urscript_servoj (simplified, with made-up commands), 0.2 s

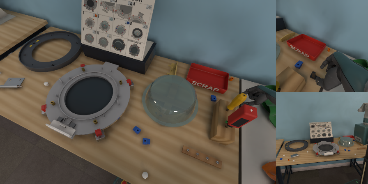R joints 73 78 -104 71 148 -31 -31, 534 -462 870, 4 46 -89, 100 -9 0, 16, tips 15 25 124, 15 68 125, 6 43 74, -10 40 66, -22 39 60. Torso joints 729. Base. Camera 124 3 1440, 56 8 -82, 13 -99 0
servoj([1.2690, 1.3533, -1.8106, 1.2386, 2.5802, -0.5349, -0.5474])
rq_move(213)
set_thumb([0.015, 0.025, 0.124])
set_index([0.015, 0.068, 0.125])
set_middle([0.006, 0.043, 0.074])
set_ring([-0.010, 0.040, 0.066])
set_little([-0.022, 0.039, 0.060])
set_torso([0.729])
set_base([0.000, 0.000, 0.0000])

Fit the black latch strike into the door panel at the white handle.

servoj([1.2704, 1.3515, -1.8103, 1.2381, 2.5765, -0.5353, -0.5451])
rq_move(211)
set_index([0.015, 0.069, 0.125])
set_middle([0.006, 0.043, 0.073])
set_little([-0.021, 0.039, 0.060])
set_base([0.000, 0.000, 0.0001])
